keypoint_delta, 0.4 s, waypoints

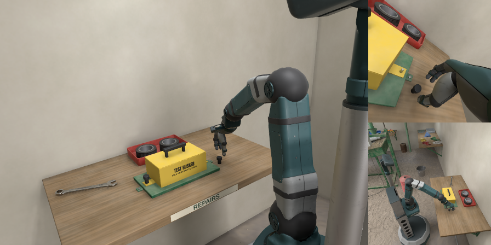R 125 520 1073, 0 100 0, -22 0 97, 48, tips 16 15 124, 24 79 126, 6 79 125. Base. Camera 1434, -2 34 94, 100 7 0

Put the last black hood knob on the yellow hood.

R500502500500501504501501495t500502500i499498500m500498500 B500500500
